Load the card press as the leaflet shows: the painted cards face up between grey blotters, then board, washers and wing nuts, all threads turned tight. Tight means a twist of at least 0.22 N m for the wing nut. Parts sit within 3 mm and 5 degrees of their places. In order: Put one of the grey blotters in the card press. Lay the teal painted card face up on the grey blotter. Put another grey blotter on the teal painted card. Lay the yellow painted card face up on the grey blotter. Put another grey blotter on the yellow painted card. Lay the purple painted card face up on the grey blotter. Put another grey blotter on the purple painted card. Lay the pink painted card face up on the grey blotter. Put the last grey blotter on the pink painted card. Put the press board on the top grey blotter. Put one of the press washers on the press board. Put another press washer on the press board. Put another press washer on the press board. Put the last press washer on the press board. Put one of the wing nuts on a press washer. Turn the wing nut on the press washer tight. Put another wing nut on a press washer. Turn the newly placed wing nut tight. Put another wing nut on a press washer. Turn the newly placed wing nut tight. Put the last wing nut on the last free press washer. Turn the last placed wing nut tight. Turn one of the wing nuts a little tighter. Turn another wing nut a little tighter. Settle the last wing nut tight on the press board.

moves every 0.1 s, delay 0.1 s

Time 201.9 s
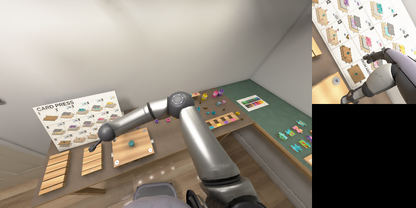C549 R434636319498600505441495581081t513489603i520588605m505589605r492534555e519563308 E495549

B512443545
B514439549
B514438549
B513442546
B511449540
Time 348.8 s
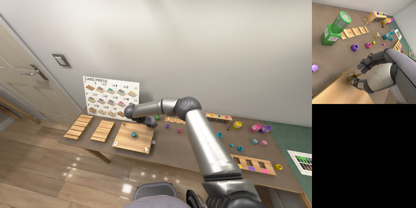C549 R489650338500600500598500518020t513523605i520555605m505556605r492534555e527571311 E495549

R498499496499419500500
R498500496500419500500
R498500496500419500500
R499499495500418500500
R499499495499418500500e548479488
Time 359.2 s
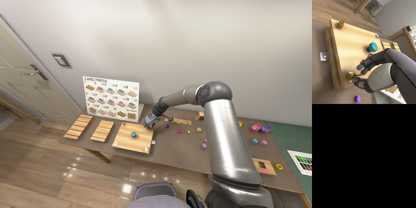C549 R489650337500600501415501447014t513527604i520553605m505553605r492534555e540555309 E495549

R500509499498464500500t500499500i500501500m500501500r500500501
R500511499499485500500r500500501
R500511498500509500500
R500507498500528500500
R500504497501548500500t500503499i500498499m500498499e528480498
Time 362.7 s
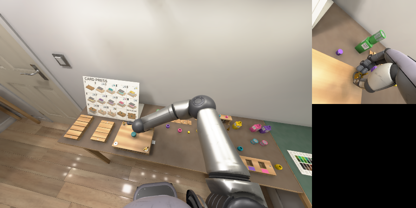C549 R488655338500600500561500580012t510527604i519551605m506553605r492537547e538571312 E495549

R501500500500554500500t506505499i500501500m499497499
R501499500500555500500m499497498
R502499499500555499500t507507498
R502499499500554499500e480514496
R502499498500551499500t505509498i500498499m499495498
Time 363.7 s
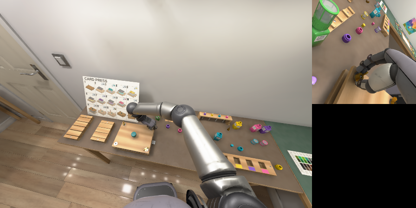C549 R490655338500600500593500464011t505527603i519548604m506554606r492536547e524581310 E495549

R500499497500529500500i500501501m499494498
R500499497500529500500t507508499
R500499497500529500500t507507499m499495498
R500499497501529500500t508507499r500499501
R500499497501525500500t508505499i500501500m498496498
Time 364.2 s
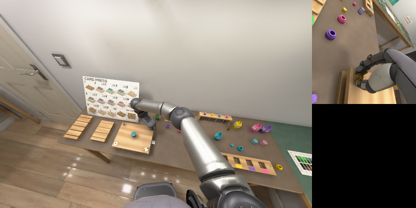C549 R490655338501600500573499431012t505527604i519549604m507554606r492537547e523584309 E495549

Rt508504500m498496499r500499502
R499499498500508501500t509504500m498497499r500499503
Rr500499503
Rt509505500
hold
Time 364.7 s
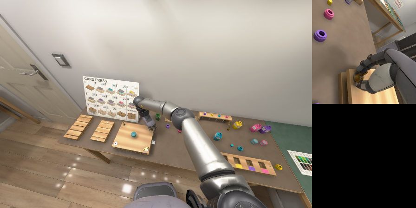C549 R490655338501600500559499419014t504525604i519550604m507554606r492535551e524586309 E495549

Rr500500501
R498500498500497501500t509504500i501501500m499497499
R498499498500492501500t509501501i501503501m499499499r500500502
R497499498500483501500t509499501i500504501m499501499r500499503
R497499498500472500500t508498501i500504501m499502500r500499504
R497496498500460500500t509498500i500503500
R497492499500451500500t509498500m499502500r500500501
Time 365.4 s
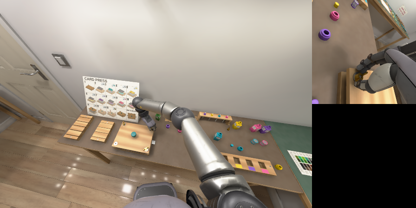C549 R490655338500600499569499428017t507524604i520554605m507555605r492534554e524585309 E495549

R500486499500449500500t507496500i500503500m498504499
R505480500500454500500
R520479500500466500500t499498500m499502500
R542482501501483500500t497500500
R563487501501496500500m501499500
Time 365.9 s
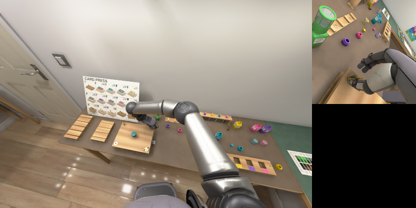C549 R491650338500600500598500481026t515520604i520558605m505559605r492534555e528576311 E495549

R578492502501504500500
R586497502501507500500
R588499502501508500500
R589501502501509500500
R589503501501509500500
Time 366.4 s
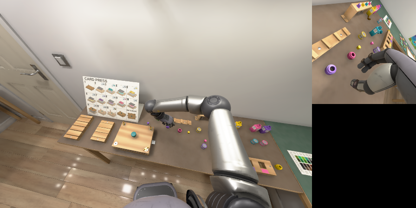C549 R519647339500600502598500481025t513520604i520558605m506558605r492534555e552569310 E495549

R589504501501509500500
R589505501501509499500
R589505501501509499500
R589506502501508499500
R589506502501508500500
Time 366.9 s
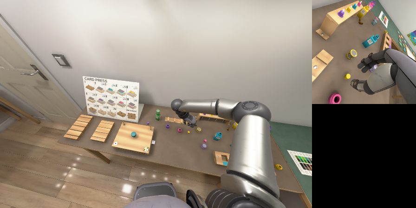C549 R554649341500600503595501469025t513520604i520558605m506558605r492534555e575567300 E495549

R589506502501508500500
R589506502501509500500e529508473
R589507502501509499500e523511477
R589507502501509499500
R589507502502508499500
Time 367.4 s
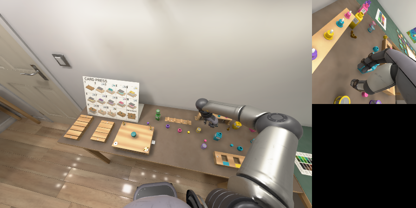C549 R588651342500600504591502458025t513521604i520558605m506558605r492534555e588569289 E495549

R586506502502508499500
R581506501502507499500
R567507501501506500500
R546511501501504500500
R526511501
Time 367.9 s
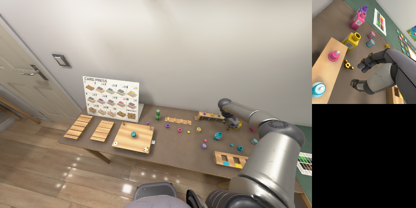C549 R621655343501600505586502449025t513521604i520558605m506558605r492534555e590574287 E495549

R511508501501501499500
hold
hold
hold
hold
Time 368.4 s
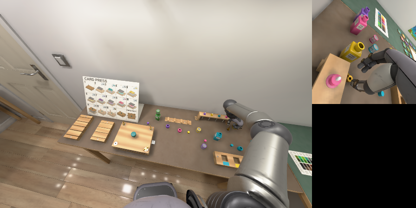C549 R628658344501600506585502447025t513521604i520558605m506558605r492534555e588578289 E495549

R499507497
R498514496
R498521496
R498522497
R499522498
R499519498
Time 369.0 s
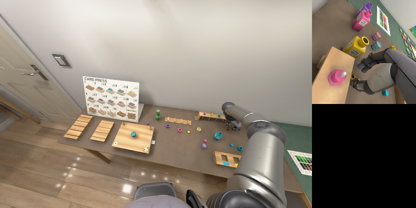C549 R628663343501600506585502447025t513521604i520558605m506558605r492534555e587581290 E495549

R499513498
hold
hold
Rt500504500i500495500m500496500
Rt500505500i500494500
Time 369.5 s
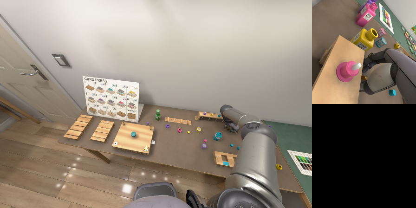C549 R628668342501600506585502447025t513521604i520558605m506558605r492534555e585584291 E495549

Ri500494500m500496500
Rt500504500i500494499m500496500
Rt500504500i500494499m500496500
Rt500504500i500495500m500496500
Rt500499500i500501500m500496500
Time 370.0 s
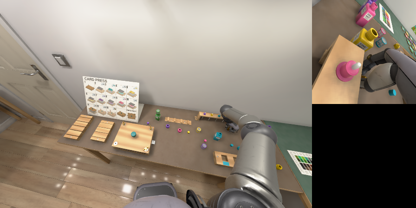C549 R628668342501600506585502447012t513526605i520550605m506552605r492534555e585584291 E495549

Rm500496501
Rm500496501
Rm500495500
R499500500m500494500
Rt500505499i500498500m499498499
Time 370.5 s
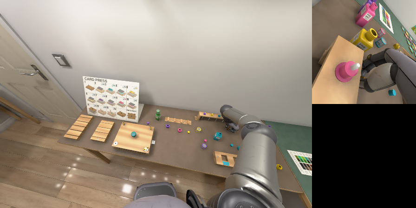C549 R628668342501600506585502447011t513525605i520550605m506546606r492534555e585584291 E495549

Rt501511497i499496499m499498498r500500498
Rt501517495i499494498m499496497
Rt500510497i499496498m500497498r500500497
Ri499494498m500497499
Rr500500498
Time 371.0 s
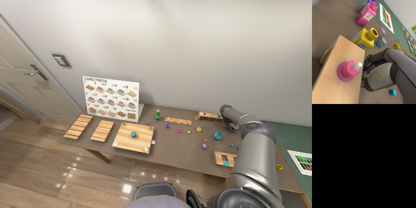C549 R628668342501600506585502447005t513529604i520550605m505544604r492534553e585584291 E495549

Rr500500498
hold
Rm500498499r500500498
hold
R499498499r500501498
R499491500
R499483499
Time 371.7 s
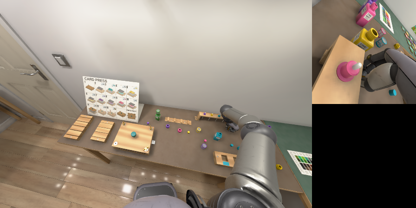C549 R628668342501600506585502447006t512529604i520550605m505544605r492534549e585584291 E495549

R499471496t501508498r500501499
R498462490
R496457476
R493456463
R491459455
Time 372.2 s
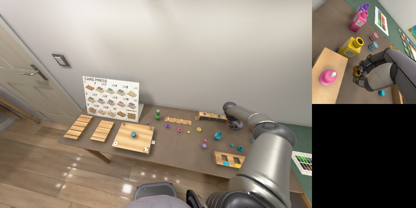C549 R628658340502600506585502447006t512528604i520550605m505544605r492535548e591576286 E495549

R490463454t501510497i498493498m500497499r500501499
R490471462t501512496i498492497m500496498
R491479472
R494487484t501513496i499491497m500495498
hold
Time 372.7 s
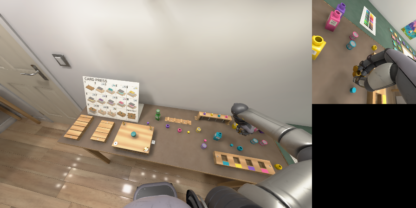C549 R625645325501600507585502447005t512529604i520549605m505544605r492536547e603571265 E495549

Rt501508498i499493498m499497499
hold
hold
hold
hold
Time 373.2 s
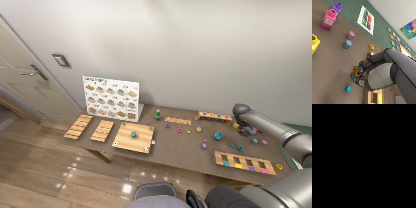C549 R624643323501600506585502447006t512528604i520549605m505544605r492536547e604572262 E495549

hold
hold
R499499500
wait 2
Rt502510497m500498499 B501503505
B504511518
B508523536
B512533552
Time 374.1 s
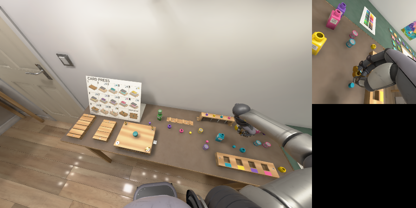C548 R623644323501600506585503447005t512528604i520549605m505544605r492536547e603572261 E495549

B513539561
B513540562
B512535555
B509526541
B504513522
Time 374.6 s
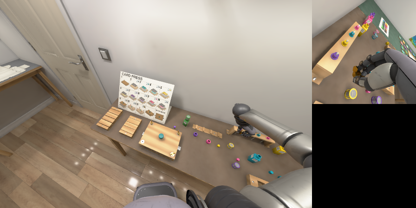C549 R625643323502600506585502447005t512528604i520549605m505544605r492536547e607572260 E495549

hold
hold
hold
hold
hold
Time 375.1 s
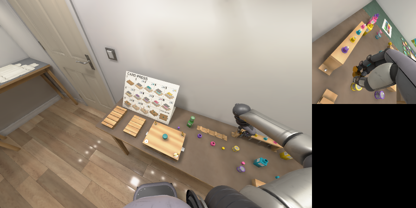C549 R624644323501600506585502447005t512528604i520549605m505544605r492536547e603572263 E495549

hold
hold
R490499499500497500500
R478499499500494500500
R458498498500488500500
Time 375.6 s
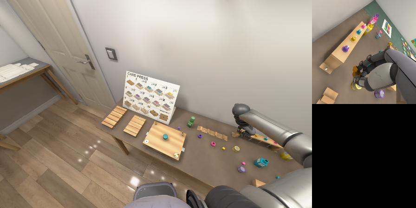C549 R623643323501600506586502448005t512528604i520549605m505544605r492536547e603572262 E495549

R441497497499483500500
R426496495499479500500
R417496495499476500500
R412496495499475500500i498492497
R410496495499474500500t503511497
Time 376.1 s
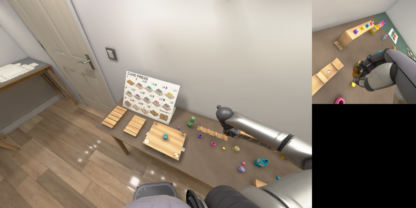C549 R599642322500600506596501471005t512528604i520549605m505544605r492536547e604572261 E495549

R409496495499474500500t503513496i498491496m500497498
R409496495499474501500i498490496m500496498
R409497494499474501500e470485552
R409497494499474501500m500497499
R409498494499474501500
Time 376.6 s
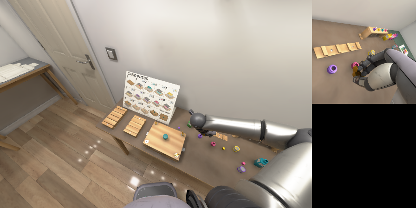C549 R564641320499600505600501505005t512528604i520549605m505543605r492536547e597565276 E495549

R409498494500474501500
R409499495500474501500
R409500494500474501500e433497551
R409500494500474501500e431502544
R409501494500474501500e428504538
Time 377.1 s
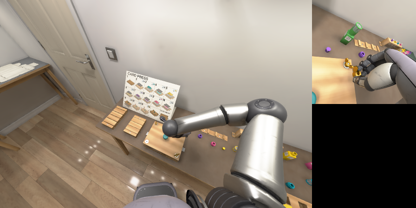C549 R530641318497600504592501539005t512528604i520549605m505544605r492536547e576561298 E495549

R409502494500474501500e425507530
R410504494500474501500e424508523
R414507494500475501500e428510516
R422509495500477502500e438512510
R442514496500483502500e452513505
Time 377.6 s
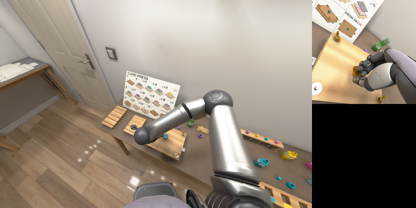C549 R496642316496600502574501568005t512528604i520549605m505544605r492536547e548563310 E495549

R463517497500489501500
R482514498
Rt501509497i498493497m500499499
hold
hold
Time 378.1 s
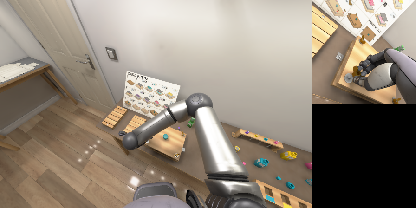C549 R483647315495600502564502576006t512528604i519549605m505544605r492536547e535568311 E495549

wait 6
R501505499
R502510499499500499500
R502514499
R501514499
R501512499
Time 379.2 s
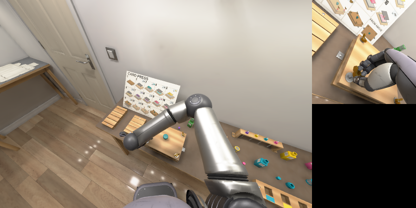C549 R484650315495600501564502576006t512528604i519549605m505544605r492536547e534569312 E495549

R500510499
R500508499
R499507499
hold
hold
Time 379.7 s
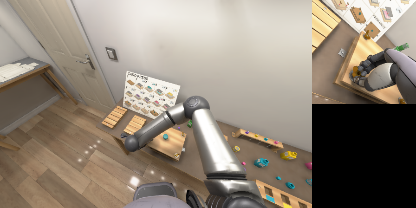C549 R484654315495600501564503576006t512528604i519549605m505544605r492536547e533572312 E495549

hold
R500501499500509499500t502511496i499492497m500498499
R499501499500519499500t502513496i499491497m500497499
R499501499500530500500
R499500498500537500500
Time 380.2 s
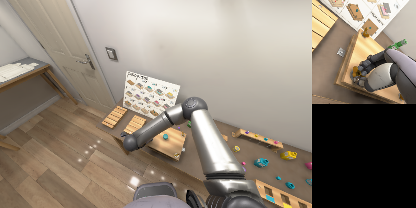C549 R484654315496600501572502569005t511529604i519549605m505544605r492536547e532573312 E495549

R499501498499540500500t503513496e486510498
R498501498499542500500
R498501498500542500500e485503498
R498501498500543500500e486501498
R498500498500543500500
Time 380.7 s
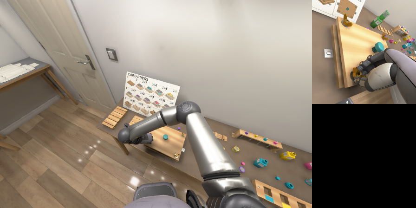C549 R484655315497600503597503523005t510529604i519548605m505545605r492536547e528577311 E495549

R498500499500545500500t503510497i499494498
R498500500500555500500t501503499i500498499m500499499
R498499500499567500500t500499500i500501500m500501500
R499498502498577500500t500498500i500502500m500502500
R500497502497582501500t501497500i500503500m500503500
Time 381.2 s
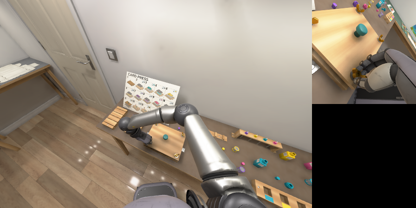C549 R483656315499600504589503455008t509527604i520549605m505547606r492536547e526580311 E495549

R502496502497583501500t501497500i500503500
R502496501497584501500i500502500
R501497500498583501500
R500497499499580501500m499497498
R499498499499569501500m499496497
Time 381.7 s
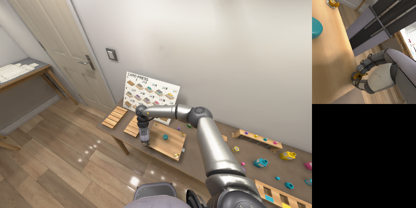C549 R484655315500600501499501400016t510524604i520552605m506553607r492536547e541585310 E495549

R499498499499555501500m499495497
R498498499499536501500m499494497
hold
Rm500493498
hold
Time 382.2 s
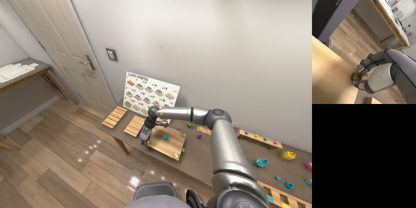C549 R484655315500600500442500418016t510524604i520552605m505551605r492536547e557585308 E495549

Rt500501500m500494498
hold
R500499501501498500500t501499500i500502500m500500498r500499502
R500497501501490500500m500502497r500498505
R501494501501478499500t502499500i500502500m499502498r500498506
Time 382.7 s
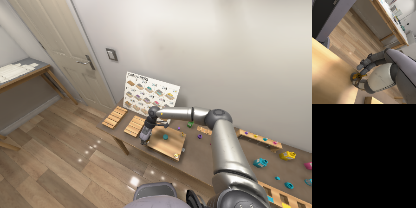C549 R484655315499600500441499419016t511524604i520553605m506551605r492536548e558585307 E495549

R500490501501460499500m499502499r500499505
R500488501500445499500i500501500r500499504
R499489501500432500500m500502501
R499490501500424500500
R499493501500420500500m501502501
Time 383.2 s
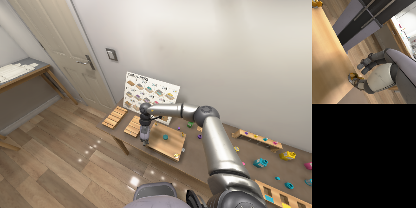C549 R484651316499600501499501400019t512523604i520555605m505554604r492533555e547583310 E495549

R498496501500419499500m501501501
R498498501500418499500e455481500
R498499500500418499500
R498499500500418499500
R498499500500418499500
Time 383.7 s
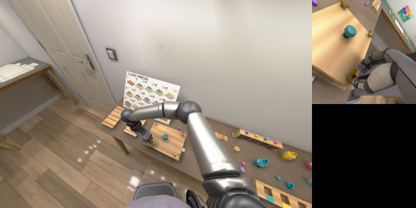C549 R484649316499600501588501452020t512523604i520555605m506556605r492533555e529577311 E495549

R498499500500418499500
R498499499500418499500
R498499498500418499500
R498499498500418499500
R499499497500418499500
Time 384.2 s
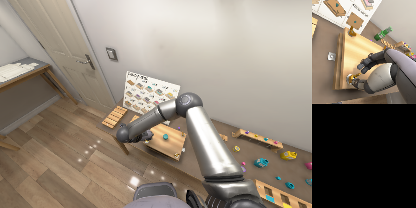C549 R483649317499600500582500557020t512523604i520555605m506556605r492533555e526566311 E495549

R499499497500418499500
R499499496500418499500
R499499496500418500500
R500499496500418500500
R500499496500418500500
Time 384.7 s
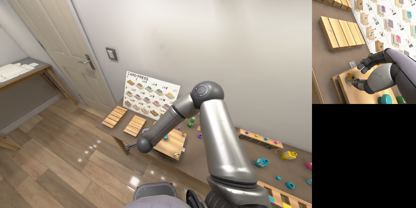C549 R483649316500600500487500599020t512523604i520555605m506556605r492533555e536554309 E495549

R501499496500418500500
R501499496500417500500
R502499497500417500500
R503500498501417499500
R504500499501418499500e505515506
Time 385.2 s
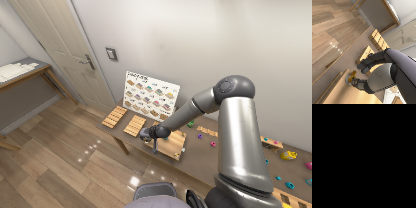C549 R482649315499600500406499533020t512523604i520555605m506556605r492533555e549546305 E495549

R504500500500418499500t500502500i500498500m500498500e494520510
R504500500500418499500t501504500i500499500e482525513
R503500500499418499500t500501500i500499500e469526513
R503499501499418499500t500503499i500499500m499498499
R502499501499420499500t500499500i500501500m499500500
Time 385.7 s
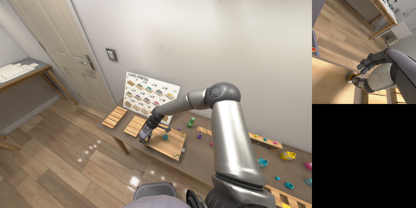C549 R484650315500600501428501431016t513526604i520554605m506554605r492533555e547554308 E495549

R501501501499429499500t500503500i500499500m500498500
R500503500499442499500t501507498i500497499m500497499r500500498
R500503499499462500500t501509497i499496499m500495498
R499502499500479500500t500496501i500501501m500502501r500500501
Rt499493502
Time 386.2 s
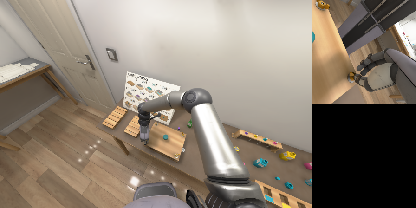C549 R484651316500600500502500400005t513533602i519551604m505550604r492533554e531562311 E495549

R500500499
Rm500501500
hold
R500500499
R500505499500502500500
R500509499500506500500
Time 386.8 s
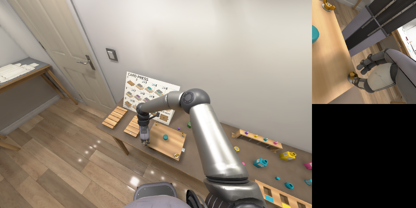C549 R484651316500600501506501400016t512525604i520554606m505553605r492533556e530562310 E495549

R499510499500517500500
R499507498500531500500
R499504498500549500500
R499501498500565500500
R499500498500575500500
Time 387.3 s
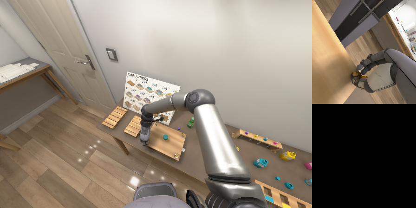C549 R484655315500600501472501404016t512525604i520554606m505553605r492533556e534563311 E495549

R499499498500579501500
R498498498500581501500
R497498499500581501500
R497499500500582501500
R498499501500582501500t502501500e503487496
